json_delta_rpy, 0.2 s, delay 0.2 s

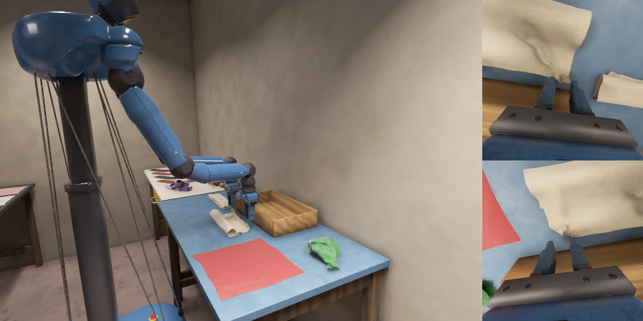R 552 -109 60, 0 0 -100, -4 100 0, 30. L 545 114 58, 0 1 -100, -4 100 1, 30. Base. Camera 83 -1223 541, 36 92 -17, 93 -37 -4

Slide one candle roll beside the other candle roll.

{"right": {"position": {"x": -1.6, "y": -2.4, "z": 2.9}, "rotation": {"roll": 0.0, "pitch": 0.0, "yaw": 0.5}}, "left": {"position": {"x": -1.5, "y": -2.4, "z": 2.3}, "rotation": {"roll": 0.0, "pitch": 0.1, "yaw": -1.5}}}
